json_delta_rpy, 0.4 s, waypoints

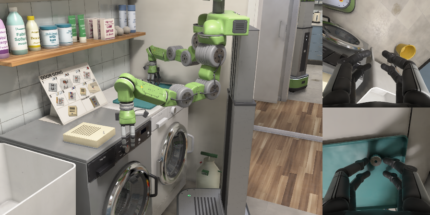R 409 -681 872, -6 3 -100, -50 -87 1, 31, tips 18 -23 147, 18 24 146, -18 24 146, -18 -23 147. L 447 517 949, -2 9 -100, -17 98 9, 25, tips 18 20 146, 18 -20 147, -18 -20 146, -18 20 146. Base. Camera 254 1801 1573, 4 -94 -34, -100 -4 0

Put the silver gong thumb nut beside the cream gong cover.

{"right": {"position": {"x": 0.2, "y": -0.3, "z": 0.0}, "grip": 0.05, "thumb": {"thumb_x": 0.0, "thumb_y": 6.5, "thumb_z": 0.0}, "index": {"index_x": 0.0, "index_y": -7.8, "index_z": 0.0}, "middle": {"middle_x": 0.0, "middle_y": -6.7, "middle_z": 0.0}, "ring": {"ring_x": 0.0, "ring_y": 7.1, "ring_z": 0.0}}, "left": {"position": {"x": 0.1, "y": 0.0, "z": 0.0}, "grip": 0.19, "index": {"index_x": 0.0, "index_y": 0.0, "index_z": 0.1}, "middle": {"middle_x": 0.0, "middle_y": 0.2, "middle_z": 0.2}, "ring": {"ring_x": 0.0, "ring_y": -0.2, "ring_z": 0.2}}, "base": {"forward": 0.0, "left": 0.2, "turn_left": 0.0}}
